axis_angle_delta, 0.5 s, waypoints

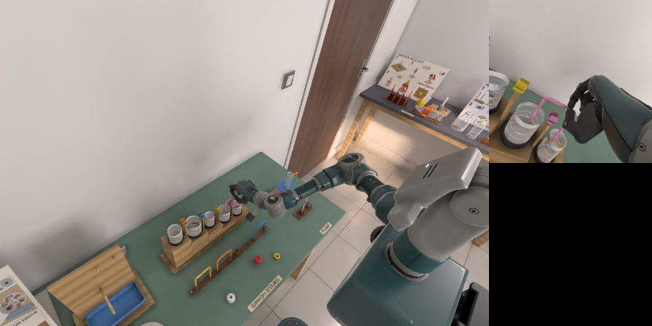R 614 -93 145, 54 5 -84, 84 -3 54, 0, tips 18 37 106, 20 52 108, 6 45 62, -10 42 56, -22 42 51. Base. Camera 138 408 1005, 47 -54 -69, -70 -71 8

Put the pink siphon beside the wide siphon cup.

position: -0.1 -0.1 -3.0; gripper: 0.1; thumb: 0.0 0.5 -0.2; index: 0.1 -0.6 -0.4; middle: 0.0 -0.1 0.1; ring: 0.0 0.1 -0.1; little: 0.1 -0.1 0.1
base: 0.0 0.0 0.0
